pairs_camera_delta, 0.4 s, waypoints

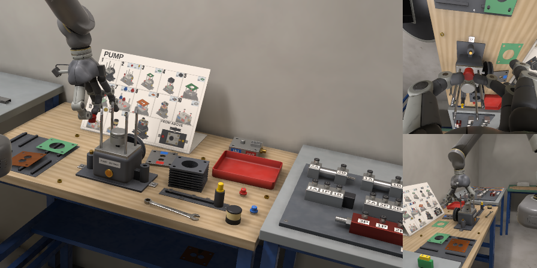R -325 -55 1689, 10 94 32, 30 -34 89, 17, tips 0 -24 159, 30 95 176, 0 17 160, -30 95 176. Base. Camera 1596, 9 -92 -39

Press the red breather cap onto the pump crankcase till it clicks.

position x=-9 y=+70 z=+33 rotation rx=+0.3 ry=+1.9 rz=+0.8 grip=-15 thumb thumb_x=+0 thumb_y=+10 thumb_z=-5 index index_x=+0 index_y=+0 index_z=+0 middle middle_x=+0 middle_y=-15 middle_z=-8 ring ring_x=+0 ring_y=+0 ring_z=+0
